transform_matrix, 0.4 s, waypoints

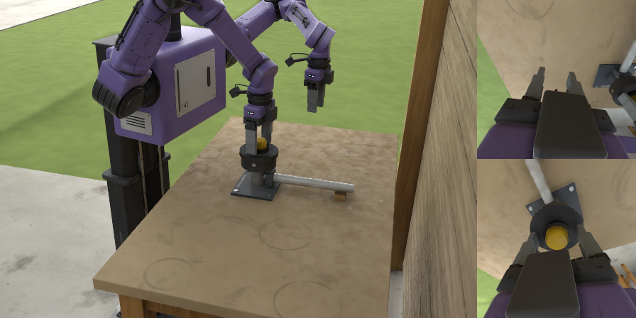R 319 20 993, 0 0 -100, -1 -100 0, 78. L 380 280 1033, 0 0 -100, 0 -100 0, 45. Base. Camera 899 -1123 1583, -44 78 -44, 87 49 0
right matrix: 1.000 -0.006 0.001 0.319 -0.006 -1.000 0.002 0.020 0.001 -0.002 -1.000 0.993; gripper: 0.078
left matrix: 1.000 -0.001 -0.001 0.380 -0.001 -1.000 0.004 0.280 -0.001 -0.004 -1.000 1.033; gripper: 0.045
base: 0.000 0.000 0.000

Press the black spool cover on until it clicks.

right matrix: 1.000 -0.005 0.001 0.318 -0.005 -1.000 0.001 0.020 0.001 -0.001 -1.000 1.011
left matrix: 1.000 -0.001 0.000 0.379 -0.001 -1.000 0.004 0.280 -0.001 -0.004 -1.000 1.033
